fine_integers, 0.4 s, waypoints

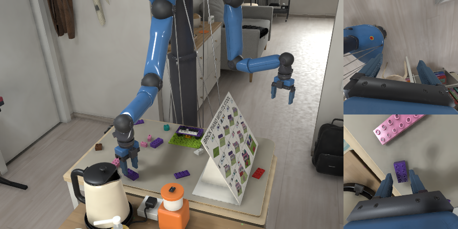R 438 -619 54, 0 0 -100, -31 95 0, 46. L 406 301 97, 1 0 -100, 98 20 1, 94. Base. Camera 1527 -988 938, -77 41 -49, 50 86 -6
43753,-61862,5367,4977,-31000,35,4603,40614,30058,9713,19812,24363,100,9400,0,0,0

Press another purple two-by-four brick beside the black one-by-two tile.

43781,-61607,3584,4980,-30998,31,4603,40610,30066,9707,19848,24358,126,9400,-1,8,2
